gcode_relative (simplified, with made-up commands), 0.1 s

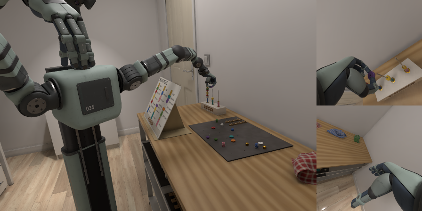R 516 -221 467, 0 0 -100, 100 0 0, 81, tips 13 -10 103, 18 89 104, 3 90 105, -11 90 102. L 132 833 167, 2 -2 -100, -25 -97 2, 8, tips 14 -24 91, 15 -52 92, 6 -37 55, -8 -35 49. Base. Camera 886 -377 482, -70 65 -28, 70 71 -9

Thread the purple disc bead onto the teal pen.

T2 G91 G1 X3.0 Y-1.1 Z-1.5 A-0.6 B0.0 C0.0 S0.0
